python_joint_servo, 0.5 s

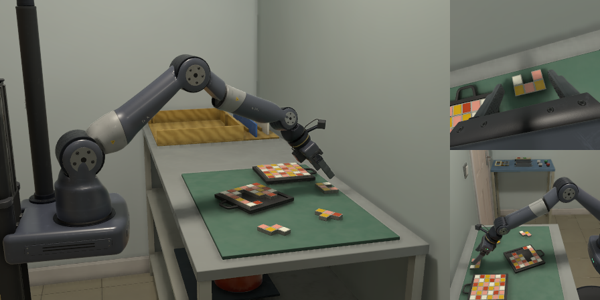R joints -12 63 50 -13 30 -162, 796 133 78, 62 2 -78, 5 -100 2, 86. Torso joints 508. Base. Camera 170 -1378 588, 19 94 -27, 98 -20 -1
arm.servo_j([-0.212, 1.091, 0.867, -0.227, 0.528, -2.828])
arm.gripper.move(0.086)
torso.move(0.508)
base.move(0.000, 0.000, 0.000)

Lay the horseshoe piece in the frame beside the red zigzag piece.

arm.servo_j([-0.204, 1.128, 0.802, -0.194, 0.551, -2.848])
